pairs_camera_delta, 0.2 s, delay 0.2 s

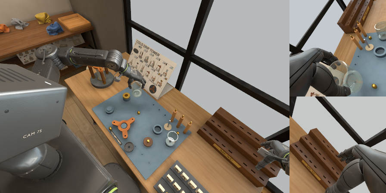R 411 208 470, -3 62 78, 66 -58 49, 81, tips 13 -10 103, 18 89 104, 3 90 105, -11 90 102, -24 88 86. L -46 -54 742, -3 62 79, -99 8 -11, 51, tips 12 -8 104, 20 -72 105, 5 -72 105, -9 -35 47, -18 -35 43. Base. Camera 820, 3 -62 -78

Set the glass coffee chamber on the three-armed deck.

R: position x=+0 y=+0 z=+0 | L: position x=-80 y=-80 z=+33 rotation rx=+0.2 ry=-7.3 rz=-8.9 grip=-15 thumb thumb_x=+2 thumb_y=-22 thumb_z=-3 index index_x=-1 index_y=+11 index_z=+0 middle middle_x=+0 middle_y=+10 middle_z=-2 ring ring_x=+0 ring_y=+0 ring_z=+0 little little_x=+0 little_y=+0 little_z=+0 | base forward=+0 left=+0 turn_left=+0.0
